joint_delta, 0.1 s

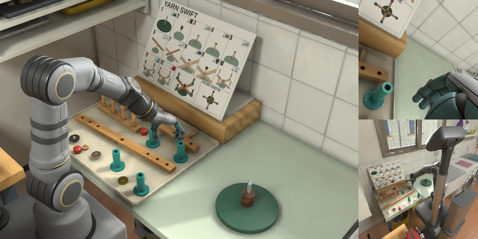R joints -9 2 6 129 -54 36 93, 441 27 133, 1 0 -100, 80 -60 0, 43, tips 12 11 105, 18 67 106, 3 67 105. Torso joints 579. Base. Camera -265 -717 991, 57 56 -61, 70 -72 0

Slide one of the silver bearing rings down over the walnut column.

R425511567522482551620501t500500500m500500500 B500500500
